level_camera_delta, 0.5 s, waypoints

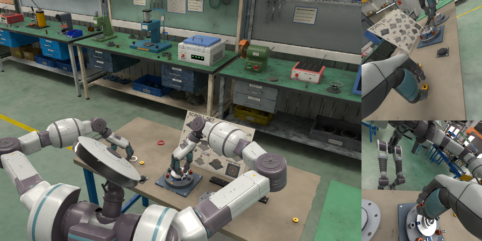R 7 983 1204, -1 100 -2, -91 -2 -42, 6, tips 22 44 153, 34 71 155, 9 70 155. L -339 1060 1405, 0 100 0, -100 0 -6, 31, tips 21 -32 153, 34 -83 154, 9 -84 155. Base. Camera 1104, 0 50 87, 100 0 0

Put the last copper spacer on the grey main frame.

R500525500499500500494t500505499i499497499m500497499 L500500500500502500499t500499500i500500500m500500499 B500500500
